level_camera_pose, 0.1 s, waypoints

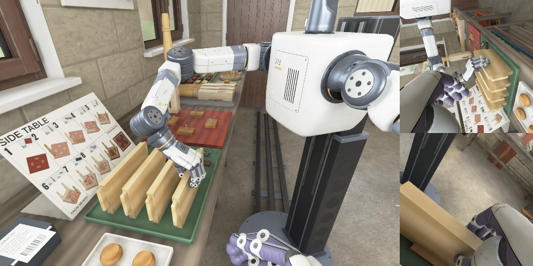R -45 436 513, 0 100 0, 98 0 -19, 15, tips 15 31 124, 21 62 125, 4 61 125, -13 59 122, -28 59 109. L 29 263 108, -77 53 36, -38 7 -92, 73, tips 15 -3 125, 21 -91 126, 4 -91 126, -12 -91 122, -27 -91 109. Base. Camera 1284, -2 47 88, 100 3 0
R489609378500600500598500481015t500500500i500500500m500500500r500500500l500500500 L507566277423553536462507408073t500500500i500500500m500500500r500500500l500500500 B500500500

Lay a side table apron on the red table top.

R489603378500600500598500481000t502518494i499490497m500494498r500496498l500498500 L507566277423553535462506408073l500499500
